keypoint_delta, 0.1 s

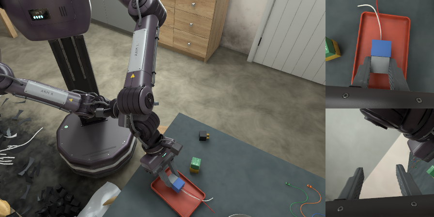R -24 562 473, 89 -27 -37, -6 73 -68, 52. L 34 681 312, 37 86 -34, -67 0 -75, 27. Camera 728, 1 75 66, 100 -1 0

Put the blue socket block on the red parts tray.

R500500500 L500509500516502520482501481
